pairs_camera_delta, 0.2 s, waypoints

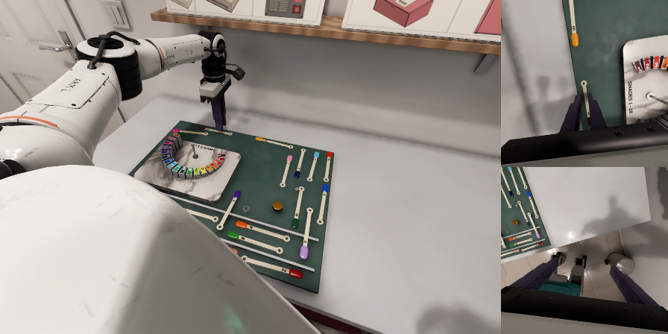R 286 139 146, 0 69 72, 73 50 -47, 128. L -104 -151 780, 1 68 73, -32 69 -65, 18. Base. Camera 503, 0 -69 -72

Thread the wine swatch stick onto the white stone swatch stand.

R: position x=+0 y=+0 z=+0 | L: position x=+0 y=+7 z=+4 rotation rx=-0.2 ry=-0.3 rz=+0.0 | base forward=+0 left=+0 turn_left=+0.0
